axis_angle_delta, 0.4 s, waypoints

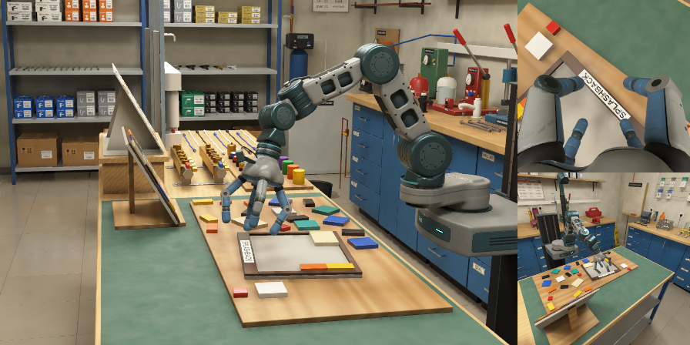R 688 138 90, 31 31 -90, -10 -93 -36, 95, tips 0 -57 158, 57 0 158, 0 57 157, -56 0 157. Base. Camera 1061 1698 563, -24 -95 -22, -97 24 1

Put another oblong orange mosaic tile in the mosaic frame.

position: 5.2 -12.4 -0.1; rotation: -0.08 -0.03 -1.00 28.6; gripper: 9.5; thumb: 0.0 0.0 0.0; index: 0.0 0.0 0.0; middle: 0.0 0.0 0.0; ring: 0.0 0.0 0.0
base: 0.0 0.0 0.0
